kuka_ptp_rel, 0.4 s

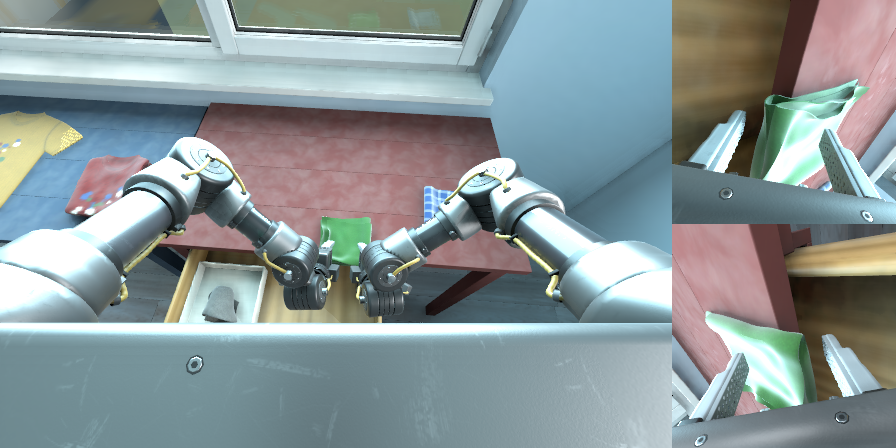R joints 60 7 -128 107 -54 -84 96, 394 -69 790, 68 12 -72, -73 6 -68, 72. L joints 66 0 -136 105 -32 -77 79, 401 18 791, 66 -21 -72, 73 -6 68, 72. Torso joints 833. Base. Head 0 61. Camera 115 0 1511, 48 0 -88, 0 -100 0

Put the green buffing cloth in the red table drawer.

R: PTP_REL {A1 -0.06, A2 0.12, A3 0.20, A4 0.08, A5 -0.10, A6 -0.06, A7 -0.11}
L: PTP_REL {A1 0.08, A2 0.14, A3 -0.12, A4 0.27, A5 0.07, A6 -0.14, A7 0.04}
